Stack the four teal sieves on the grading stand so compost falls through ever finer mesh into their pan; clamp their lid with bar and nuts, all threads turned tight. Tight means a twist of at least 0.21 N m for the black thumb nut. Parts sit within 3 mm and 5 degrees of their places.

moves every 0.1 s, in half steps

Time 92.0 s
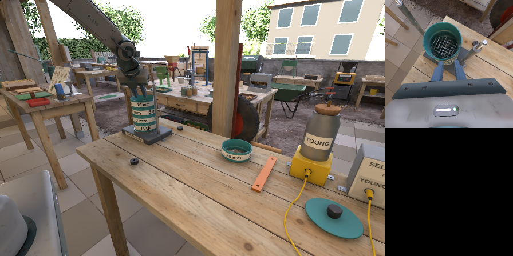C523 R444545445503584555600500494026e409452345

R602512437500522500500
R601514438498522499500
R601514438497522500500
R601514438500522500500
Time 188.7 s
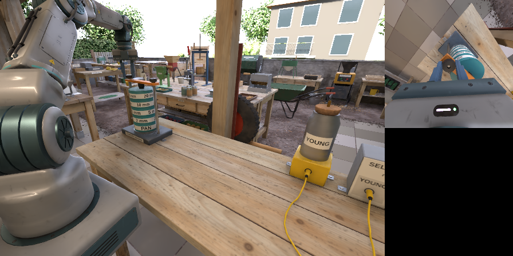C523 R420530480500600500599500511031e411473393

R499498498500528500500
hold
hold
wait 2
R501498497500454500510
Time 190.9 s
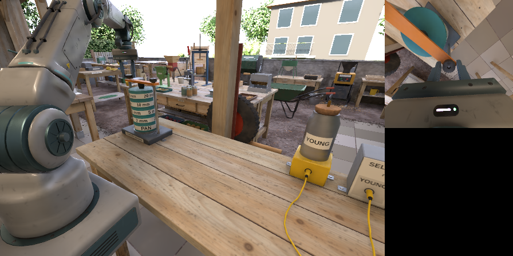C523 R420529480500600500404500473038e424471392

R502500499498384501500
R502500499498384501500
R500500500501384502500
R500500500501384502500
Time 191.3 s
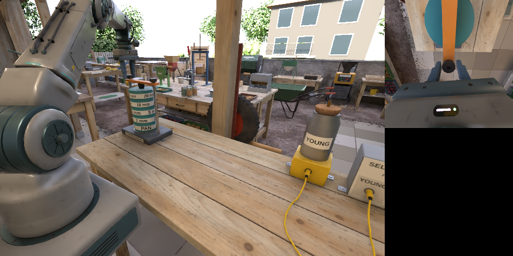C523 R420529480500600500455500410038e428471393

R502498499500386500500
R500500500500386500500
R501500502501384502500
R500500500501384502500
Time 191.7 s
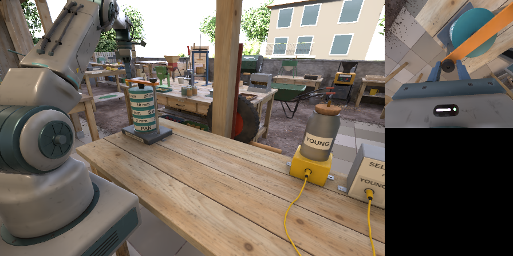C523 R420529480500600500536500407038e432472393

R502500499500384500500
R500500500500384500500
R500500500500400500462
R502500499500476500500
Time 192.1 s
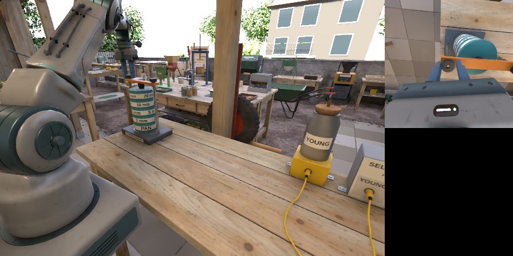C523 R419529480500600500589500455030e435473393

R502500499500562500500
R503500498500608500500
R503500498499618498500
R503500498499620498500
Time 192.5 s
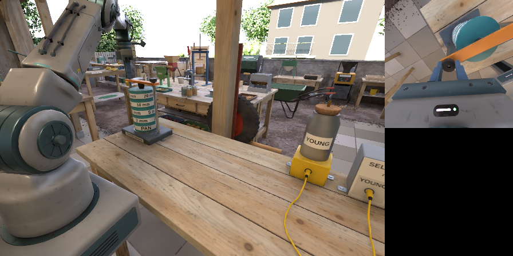C523 R419529480500600500537500407030e433472393

R503500498499620498500
R503500498499620498500
R504500495499620498500
R504498495499618498500
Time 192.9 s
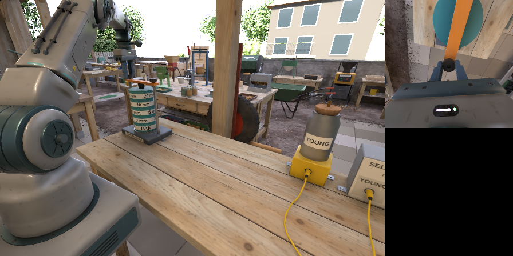C523 R419529480500600501456500410030e429471393

R504498495497618499500
R504498495497620499500
R504498495499620498500
R504498495497620499500
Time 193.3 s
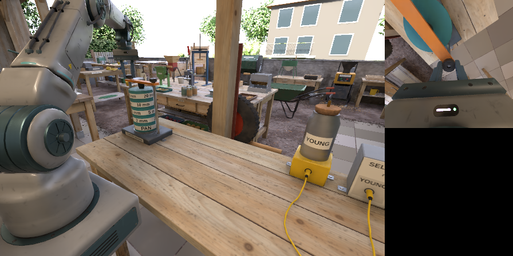C523 R419529480500600501407500463030e426471392

R503498493497620499500
R501498494499618498500
R501498494499618498500
R501498494500620500500e474500500
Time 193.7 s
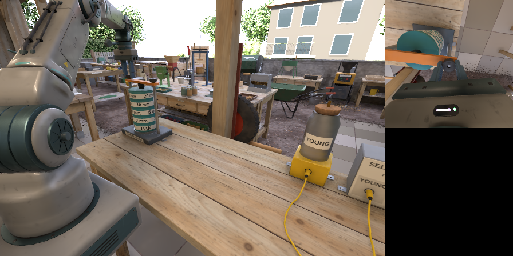C523 R420530480500600501415499553030e422471392

R501498494500620500500
R501498494499620498500
R499498496500618500500
R499498496500618500500
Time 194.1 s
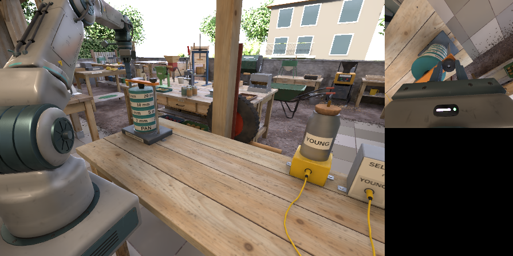C523 R420530480500600501483499599030e418471392

R499498496500620500500
R499498496500620500500
R499498496500618500500
R499498496500618500500
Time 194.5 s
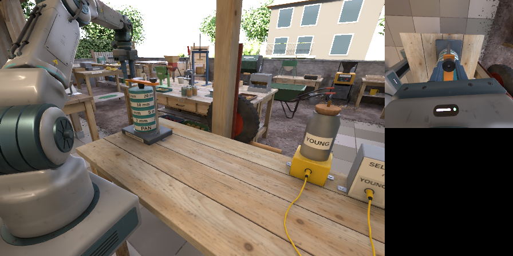C523 R420530480500600501562499579030e414472392

R499498498500620500500
R499498498500620500500
R499498498500610500500
R499496498500570500500
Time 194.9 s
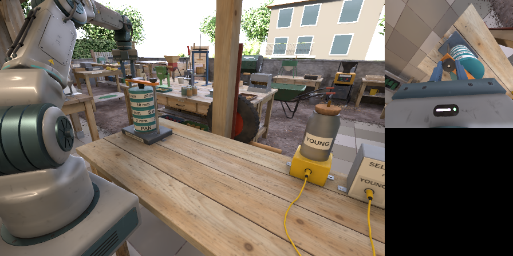C523 R420530480500600500599500511030e410473392

R499496498500528500500
hold
hold
R499496498500454500510
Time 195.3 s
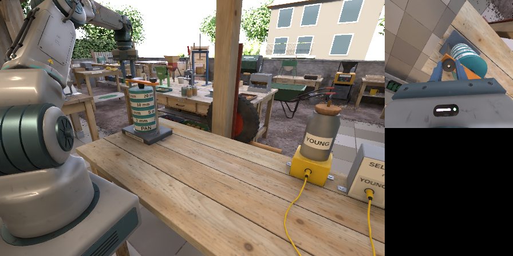C523 R420530480500600500600500508032e410473392

R501496497498406501508
R502498499498384501500
R503502501500384500500
R500502500500384500500
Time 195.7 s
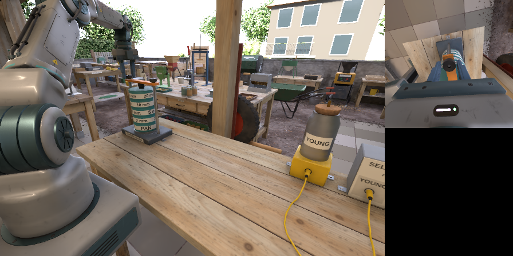C523 R420529480500600500570500571038e413472392

R501500497500384500500
R502500499500384500500
R501500502500386500500
R500500500498384501500
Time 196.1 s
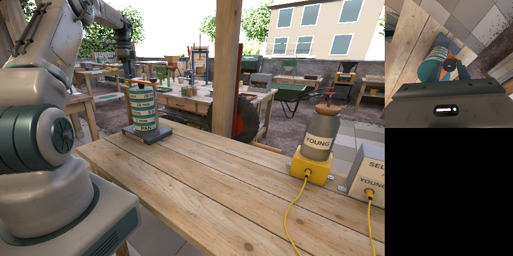C523 R420529480500600501484500599038e417471392

R500500500498384501500
R502500499499384503500
R502498499501384502500
R502500499500384500500
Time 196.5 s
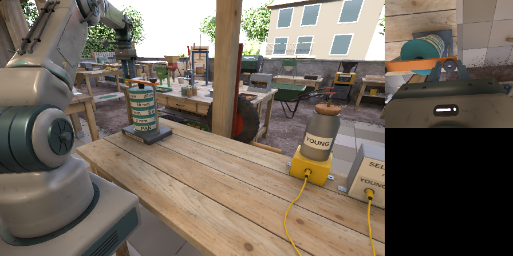C523 R420529480500600500422499562038e421471392

R500500500500384500500e508500502
R500500500500386500500
R500500500500384500500
R500500500500384500500
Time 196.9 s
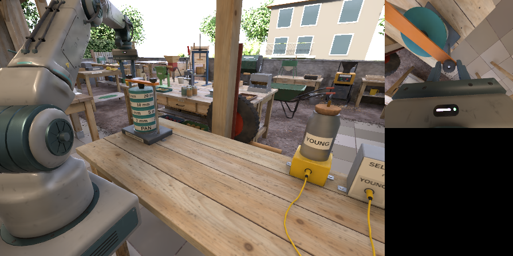C523 R420529480500600500401500484038e424471392

R502500499498384501500
R500500500498384501500
R502500499500384500500
R502500499501384502500
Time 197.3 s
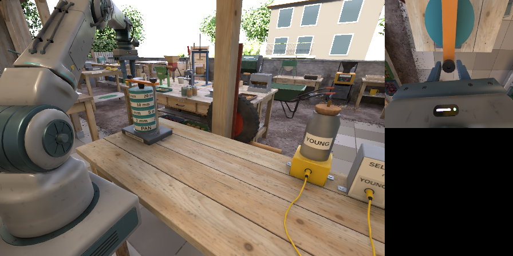C523 R420529480500600500455500411038e428471393

R500498500501384502500
R500500500500386500500
R500500500500386500500
R502500499500384500500
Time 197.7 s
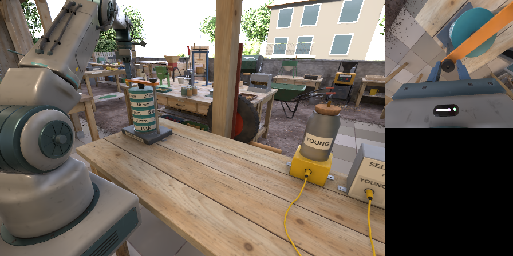C523 R420529480500600500526500403038e431472393

R502500499501384502500
R500500500501384502500
R500500500500400500462
R500500500500476500500
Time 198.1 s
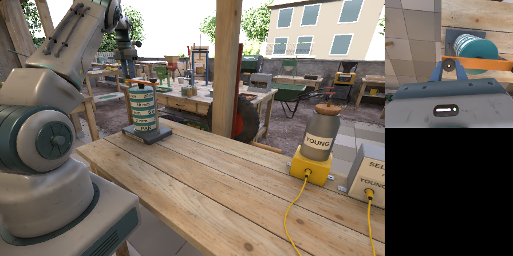C523 R419529480500600500589500455030e435473393

R505500497499562498500
R503500498499608498500
R503500498500618500500
R503500498499618498500
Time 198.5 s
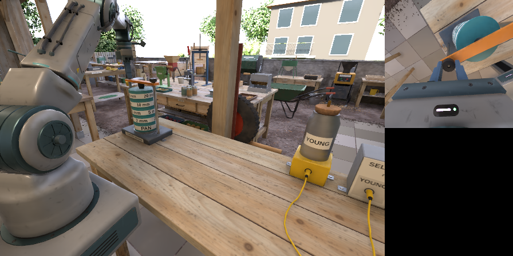C523 R419529480500600500537500407030e432472393

R503500498499618498500
R502500496499620498500
R502498496499620498500
R504498495499618498500
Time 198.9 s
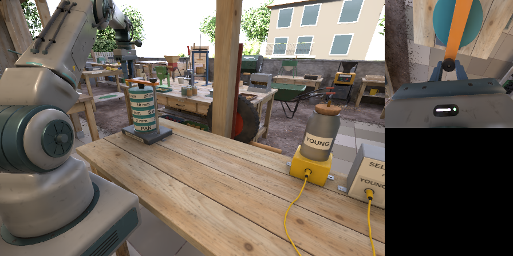C523 R419529480500600500455500411030e429471393

R504498495499618498500
R504498495497618499500
R504498495497618499500
R502498496499618498500
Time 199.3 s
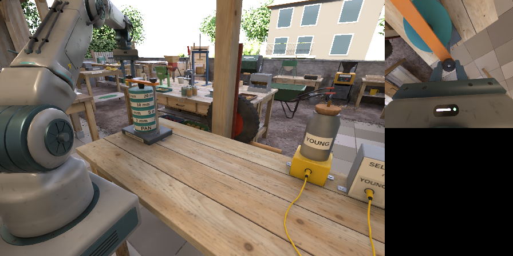C523 R420529480500600501404500473030e425471392

R502498496499618498500
R501498494499618498500
R501498494499618498500
R501498494499618498500
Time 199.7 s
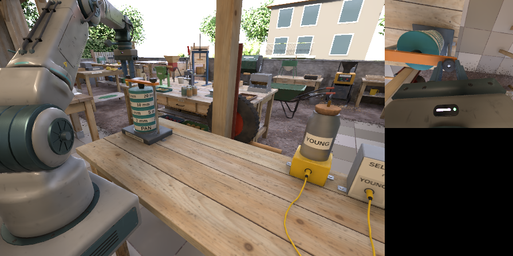C523 R420530480500600501415499553030e422471392

R501498494499618498500
R501498494499618498500
R499498496498620501500
R499498496498620501500
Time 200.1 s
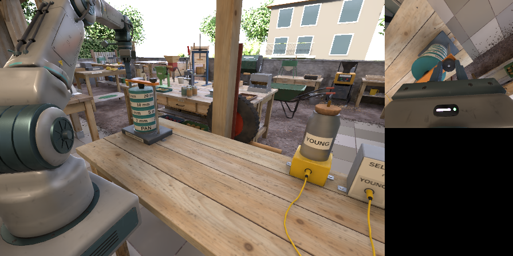C523 R420530480500600501484499599030e418471392

R499498496499618498500
R499498496499618498500
R499498496500618500500
R499498496500618500500
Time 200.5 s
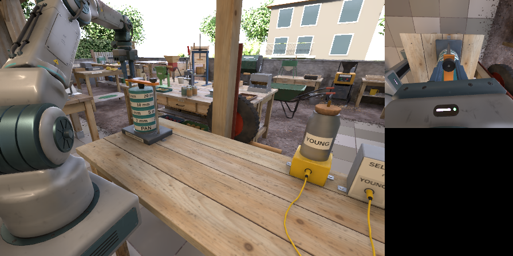C523 R420530480500600501554499584030e414472392

R501498497500618500500
R499498498500618500500e474510505
R499496498500610500500
R499496498500570500500
